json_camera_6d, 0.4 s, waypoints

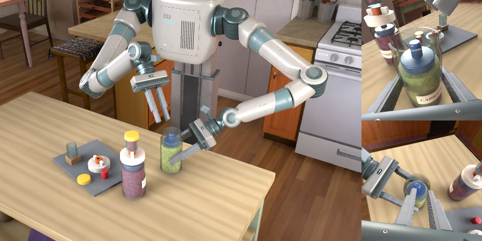R -65 -9 1375, 32 94 -14, -87 24 -44, 24. L -42 122 1410, -86 52 -1, -31 -49 81, 79. Base. Camera 887, 3 -86 -51
{"right": {"position": [-0.065, -0.009, 1.375], "rotation": [0.378, -0.261, -0.888, -0.867, 0.236, -0.438], "gripper": 0.024}, "left": {"position": [-0.042, 0.122, 1.410], "rotation": [-0.417, -0.700, -0.580, -0.307, -0.492, 0.815], "gripper": 0.079}, "base": [0.000, 0.000, 0.000]}

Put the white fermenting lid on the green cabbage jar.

{"right": {"position": [-0.170, 0.018, 1.372], "rotation": [0.510, 0.018, -0.860, -0.833, 0.260, -0.489], "gripper": 0.024}, "left": {"position": [-0.043, 0.124, 1.411], "rotation": [-0.424, -0.695, -0.581, -0.309, -0.492, 0.814], "gripper": 0.076}, "base": [0.000, 0.000, 0.001]}
